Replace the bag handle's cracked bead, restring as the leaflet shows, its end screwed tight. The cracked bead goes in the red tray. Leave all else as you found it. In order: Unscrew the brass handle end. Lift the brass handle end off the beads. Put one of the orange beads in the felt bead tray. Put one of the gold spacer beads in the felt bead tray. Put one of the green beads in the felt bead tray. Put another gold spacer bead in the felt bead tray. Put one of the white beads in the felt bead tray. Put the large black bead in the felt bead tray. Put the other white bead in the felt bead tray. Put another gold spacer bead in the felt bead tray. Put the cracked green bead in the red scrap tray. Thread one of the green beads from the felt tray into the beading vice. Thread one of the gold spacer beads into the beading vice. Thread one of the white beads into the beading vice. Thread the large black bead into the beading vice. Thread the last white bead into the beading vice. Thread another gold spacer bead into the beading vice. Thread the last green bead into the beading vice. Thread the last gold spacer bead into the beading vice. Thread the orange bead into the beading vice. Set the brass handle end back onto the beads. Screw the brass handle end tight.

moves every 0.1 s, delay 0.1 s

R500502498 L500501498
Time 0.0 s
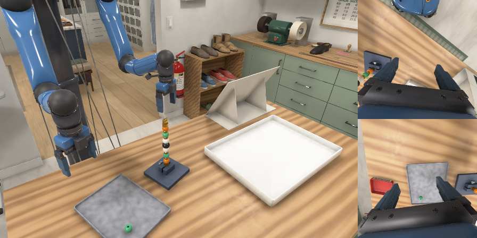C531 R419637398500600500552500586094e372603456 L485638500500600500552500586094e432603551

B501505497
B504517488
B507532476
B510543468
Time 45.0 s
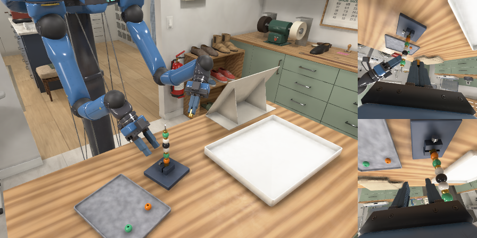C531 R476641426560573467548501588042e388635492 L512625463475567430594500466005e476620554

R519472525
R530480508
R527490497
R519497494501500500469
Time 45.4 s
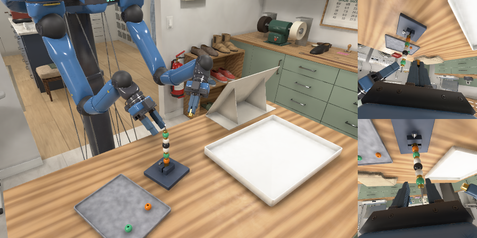C531 R484628437560573467548501588042e395633493 L512625463475567430594500466005e476620554

R510499495
R503498498
R500499500
hold
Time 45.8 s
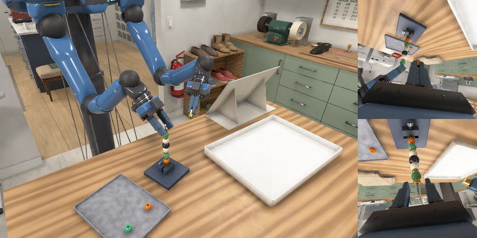C531 R489628435559574468548500588034e400630490 L512625463475567430594500466005e476620554

hold
hold
hold
R500500500500500500493
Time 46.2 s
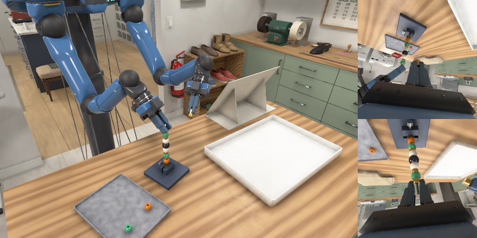C531 R489628435560573468548500588016e400630490 L512625463475567430594500466005e476620554

hold
hold
R500492500
R500483500
R499471500
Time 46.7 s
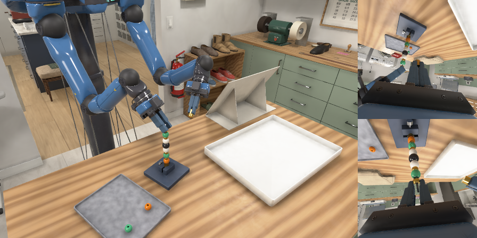C531 R489625435560573468548500588016e400630490 L512625463475567430594500466005e476620554

R497466498
R488478484
R478497469
R474516464
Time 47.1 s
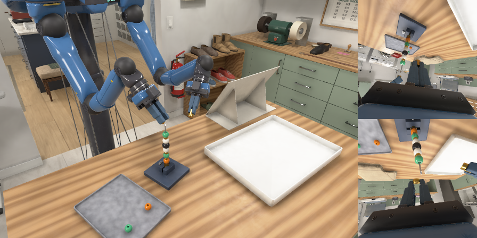C531 R486615430560573468548500588016e404626485 L512625463475567430594500466005e476620554

R475530466
R477537469
R479539472
R480540473
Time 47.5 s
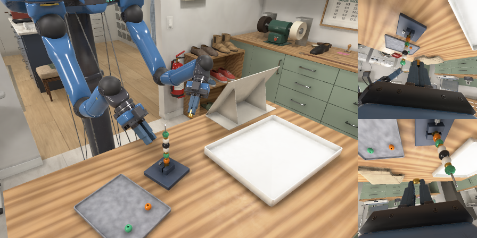C531 R475629415560574468548500588016e396629482 L512625463475567430594500466005e476620554

R479540472
R479540472
R479540472
R479539472
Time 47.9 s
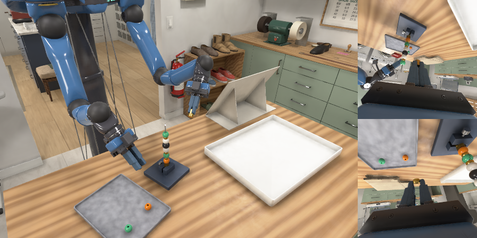C531 R467647403560573468548500588016e388632482 L512625463475567430594500466005e476620555

R479539472
R481539475
R484539479
R489538485
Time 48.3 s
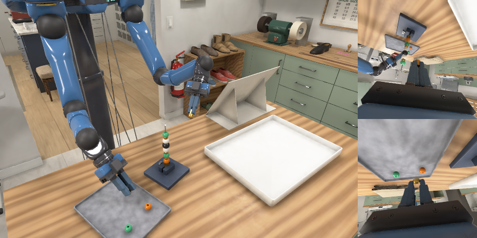C531 R458665391560573468548500588016e384631479 L512625463475567430594500466005e476620554

R494535492
R497525497
R499513499499500500526
R500505500
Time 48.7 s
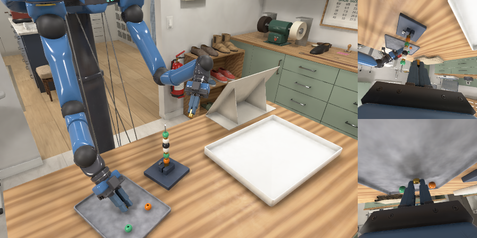C531 R456678387560573468548500588016e384631477 L512625463475567430594500466005e476620554

R500502501
hold
hold
hold
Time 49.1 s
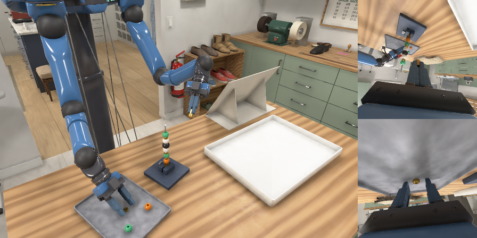C531 R456679387560573467548500588042e384631477 L512625463475567430594500466005e476620554

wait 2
R500500500
R500498501
R501487503
R503475507
R507469518
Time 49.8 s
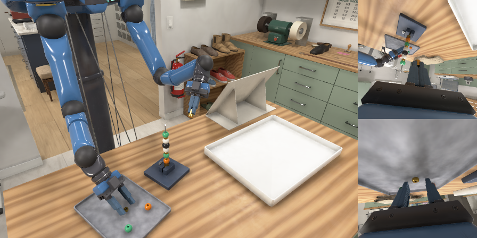C531 R456677388560573467548500588042e384631478 L512625463475567430594500466005e476620554

R512468530
R515469536
R516471538
R516471539
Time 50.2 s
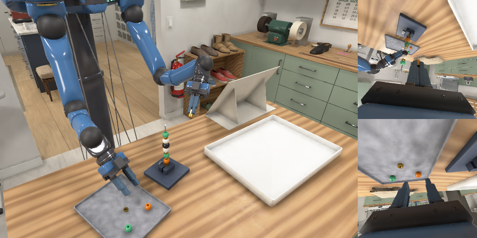C531 R460663399560573467548501588042e383634485 L512625463475567430594500466005e476620554

R516472539
R516472539
R516472539
R516472539
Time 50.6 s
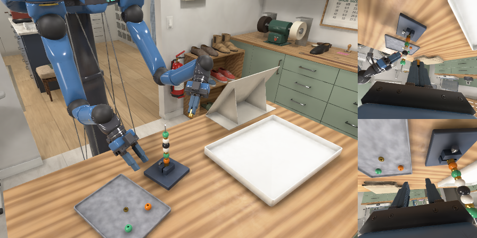C531 R467651416560573467548501588042e383636492 L512625463475567430594500466005e476620554

R517472538
R519472536
R522474531
R529481516
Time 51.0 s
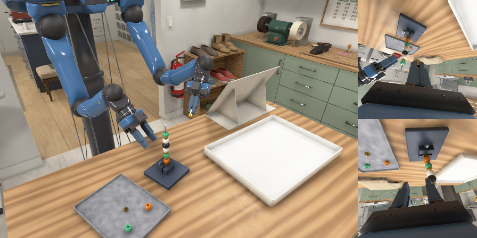C531 R474638433560573467548501588042e386636496 L512625463475567430594500466005e476620554

R534488501
R527494494
R516498494500500499476 L500500499
R507500496500500499500
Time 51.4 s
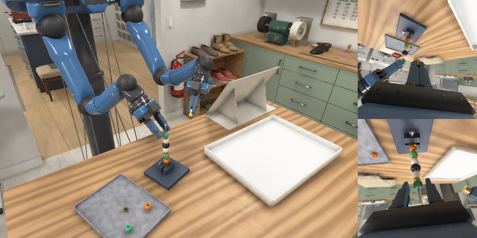C531 R487632436560573467548500588042e396632493 L512625463475567430594500466005e476620554

R502499498
R500499499
hold
R500500500
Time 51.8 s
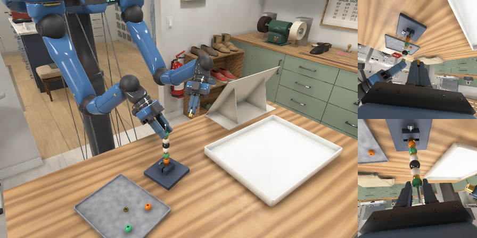C531 R489632435560573467548500588024e397632492 L512625463475567430594500466005e476620554

hold
R500500500500500500492
hold
hold
R500494500
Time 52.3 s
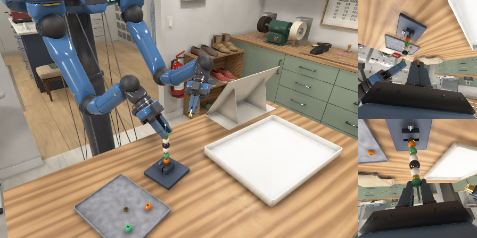C531 R489632435560573467548500588023e397632492 L512625463475567430594500466005e476620554

R500486500500500500504
R500476500
R500469500
R500466500
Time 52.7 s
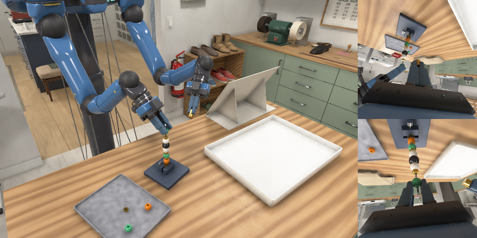C531 R489626435560573467548500588023e400630490 L512625463475567430594500466005e476620554

R498469498
R489483485
R480499472
R478516468
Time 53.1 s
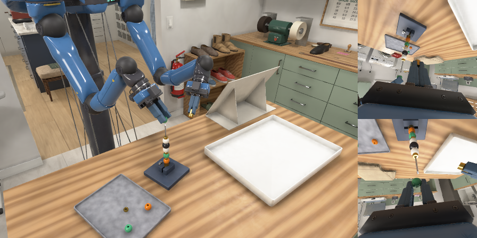C531 R487615432560573467548500588023e404626485 L512625463475567430594500466005e476620554

R480530471
R482538476
R484541479
R485542480
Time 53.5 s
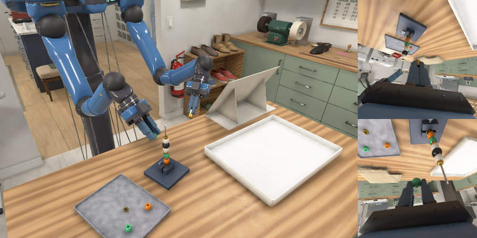C531 R479626419560573468548500588023e396629483 L512625462475567430594500466005e476620554

R485541480
R485541479
R485541478
R484542479
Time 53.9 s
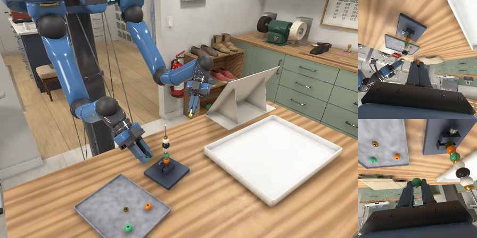C531 R472645410560573467548500588023e389632485 L512625463475567430594500466005e476620554

R485541480
R487540483
R490539486
R493536491
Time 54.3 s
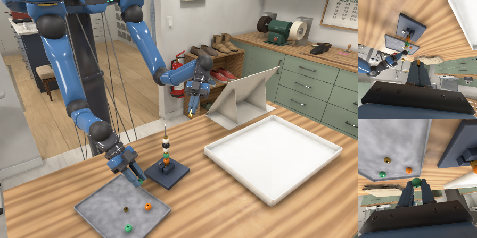C531 R466664401560573467548500588023e385633484 L512625463475567430594500466005e476620554

R496531496
R498522499
R500512500500500500519
R500505500
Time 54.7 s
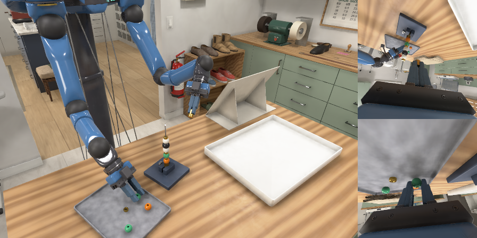C531 R464678398560573467548500588023e384633484 L512625463475567430594500466005e476620554

hold
hold
hold
R500500500
